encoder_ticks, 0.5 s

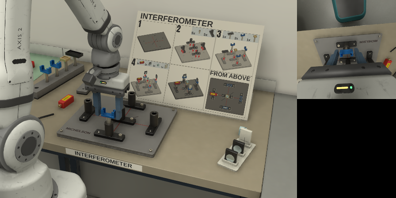R joints 17 7 138 0 34 -14, 374 -96 94, 1 0 -100, 7 100 0, 51. Torso joints 490. Base. Camera -489 -426 670, 84 21 -50, 25 -97 1
2244,2131,3624,2054,2435,1893,51,490,0,0,2048

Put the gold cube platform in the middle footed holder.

2238,2089,3599,2053,2502,1900,51,491,0,0,2048
